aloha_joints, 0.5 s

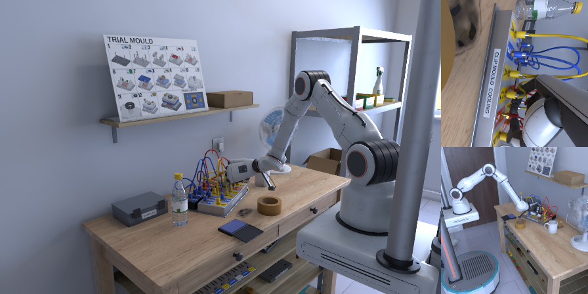R joints 28 53 97 -41 -48 -28, 784 -254 67, 69 -46 -57, 56 83 1, 0, tips 21 51 156, 32 78 159, 10 64 89, -15 62 79, -31 60 72. Torso joints 554. Base. Camera -204 905 641, 66 -71 -25, -74 -68 0
[0.486, 0.917, 1.695, -0.717, -0.842, -0.480, 0.00, 0.021, 0.051, 0.156, 0.032, 0.078, 0.159, 0.010, 0.064, 0.089, -0.015, 0.062, 0.079, -0.031, 0.060, 0.072, 0.554, 0.000, 0.000, 0.000]

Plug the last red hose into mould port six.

[0.495, 0.927, 1.707, -0.703, -0.862, -0.510, 0.00, 0.026, 0.072, 0.145, 0.030, 0.057, 0.145, 0.010, 0.065, 0.089, -0.014, 0.062, 0.079, -0.031, 0.060, 0.072, 0.554, 0.000, 0.000, 0.000]
